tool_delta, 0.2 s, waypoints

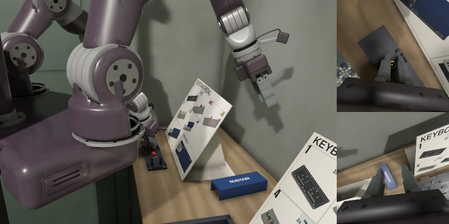R 261 196 697, 48 88 1, 2 -1 -100, 40. L -62 494 1039, 22 92 33, 84 0 -54, 15. Base. Camera 522, 0 32 95, 100 -1 0

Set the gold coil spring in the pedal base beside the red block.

R500500500 L500500500500500500485 B500500500
